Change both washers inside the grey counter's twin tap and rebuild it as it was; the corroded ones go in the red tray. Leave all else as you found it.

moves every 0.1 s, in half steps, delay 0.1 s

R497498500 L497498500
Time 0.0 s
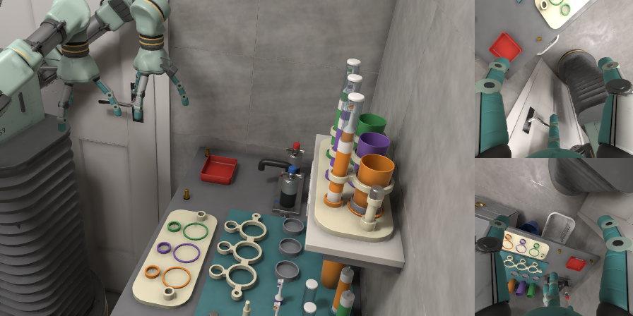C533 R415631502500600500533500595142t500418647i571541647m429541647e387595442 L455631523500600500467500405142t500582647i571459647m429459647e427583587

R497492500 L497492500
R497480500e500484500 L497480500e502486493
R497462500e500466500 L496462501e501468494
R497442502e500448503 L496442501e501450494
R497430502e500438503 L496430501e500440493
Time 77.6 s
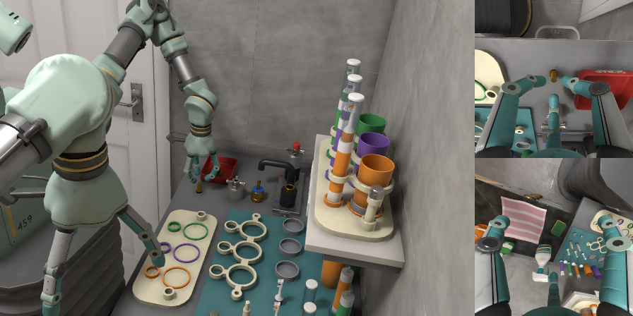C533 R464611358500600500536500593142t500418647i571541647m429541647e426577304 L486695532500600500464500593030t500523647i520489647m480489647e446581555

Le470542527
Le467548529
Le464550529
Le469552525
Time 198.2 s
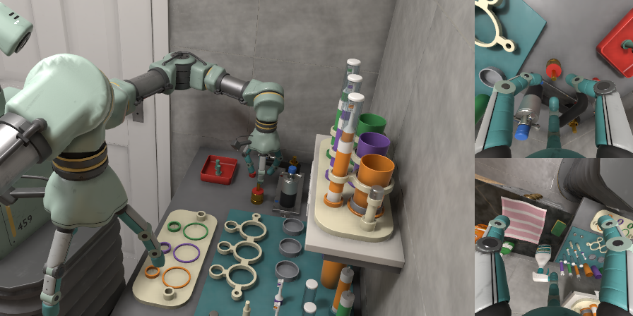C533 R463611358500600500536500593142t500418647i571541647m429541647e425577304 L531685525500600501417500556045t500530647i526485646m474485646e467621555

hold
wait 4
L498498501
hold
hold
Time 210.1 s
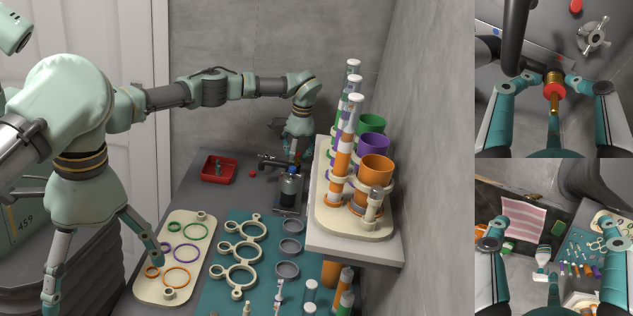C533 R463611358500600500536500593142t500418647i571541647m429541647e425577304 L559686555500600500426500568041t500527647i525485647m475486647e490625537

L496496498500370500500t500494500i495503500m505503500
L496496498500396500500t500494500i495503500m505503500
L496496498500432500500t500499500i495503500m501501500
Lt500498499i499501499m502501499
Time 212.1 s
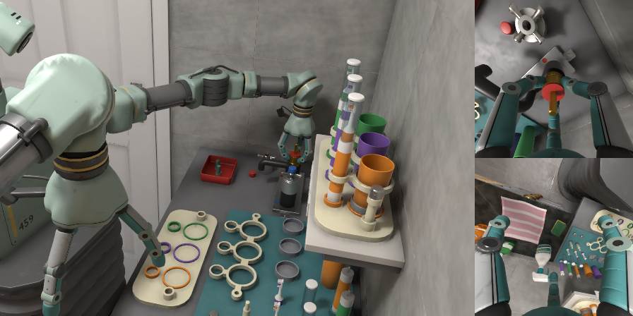C533 R464611358500600500536500593142t500418647i571541647m429541647e425578304 L559686555500600500547500588027t500521646i519489646m481490646e490624537

L493494498499652498500m527513484
L493494498500654500500
L493494498500654500500
L493494498500654500500
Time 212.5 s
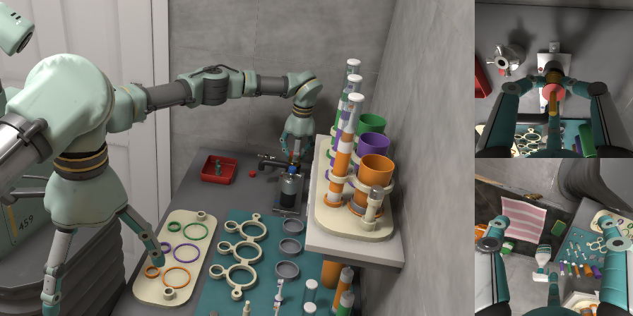C533 R464611358500600500536500593142t500418647i571541647m429541647e425578304 L559686555500600500596500527027t500521646i519489646m481490646e490623537

L494494499500654500500
L494494499500652500500
L494494499500652500500
L494494499500652500500i476517484
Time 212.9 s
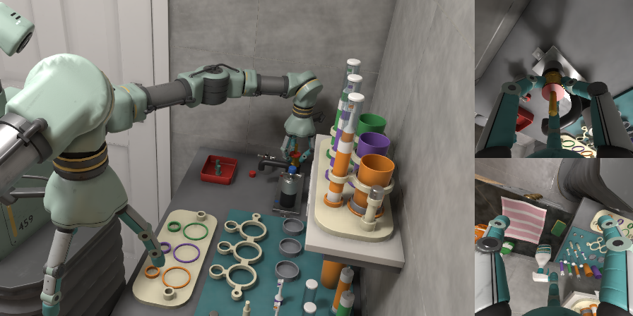C533 R463611358500600500536500593142t500418647i571541647m429541647e425577304 L559686555500600500586500449027t500521646i519489646m481490646e490622537

L494494499500654500500
L494494499500654500500
L494494499500654500500
L496494501500648500500t500483492i481513489m521510489
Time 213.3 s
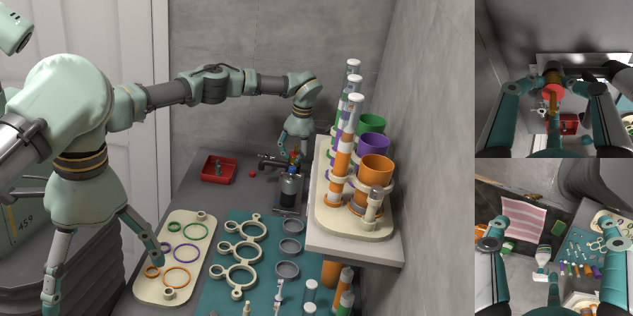C533 R463611358500600500536500593142t500418647i571541647m429541647e425577304 L559686555500600500522500403027t500521646i519489646m481490646e490622537

L496494501500624500500t500494498i493505497m508503497
L497494500500594500500t500501500i501500500m499500500
L496494498500556500500t500502500i502499500m498499500
Lt500502500i502498500m497498500
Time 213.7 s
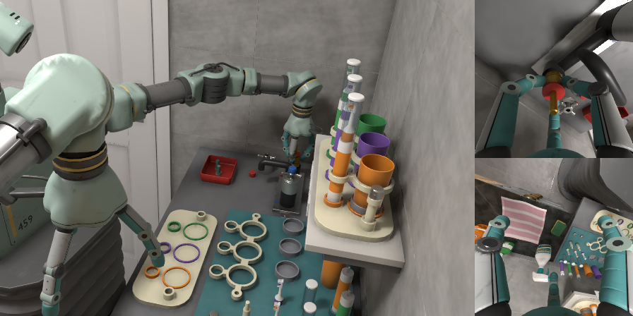C533 R463611358500600500536500593142t500418647i571541647m429541647e425577304 L559686555500600500459500409030t500523647i520489647m480490647e490621537

Lt500503499i503498499m497497499
Lt500507499i505497500m495495500
Lt500506499i504498500m496497500
Lt500504500
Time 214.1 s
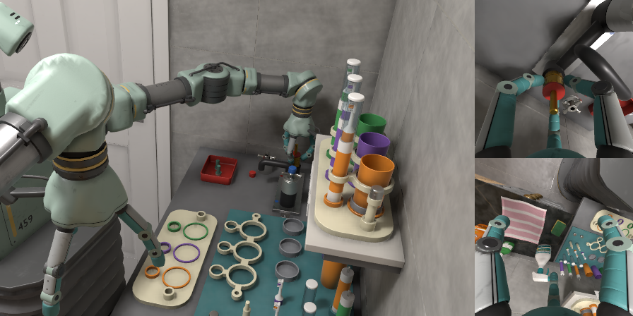C533 R463611358500600500536500593142t500418647i571541647m429541647e425577304 L559686555500600500452500412040t500528646i524486646m476486646e490621537

hold
hold
hold
L495496496
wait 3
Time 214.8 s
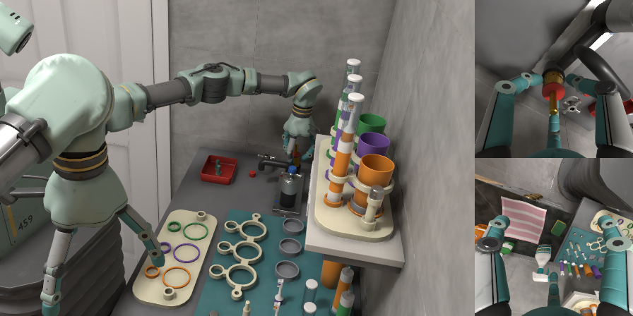C533 R463611358500600500536500593142t500418647i571541647m429541647e425577304 L559686555500600500453500412044t500530646i526486646m474485647e490621537

L496496498500474500500
L496496498500444500500
L496496498500406500500
L496496498502378499500
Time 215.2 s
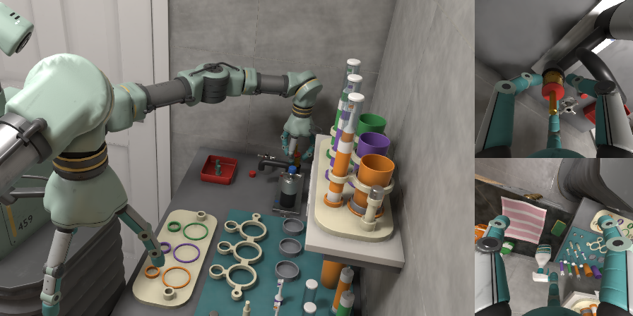C533 R463611358500600500536500593142t500418647i571541647m429541647e425577304 L559686555499600500461500408044t500530646i526486646m474485647e490621537

L496496498502362499500
L494496499502352499500
L494496499500350500500
L494496499500348500500
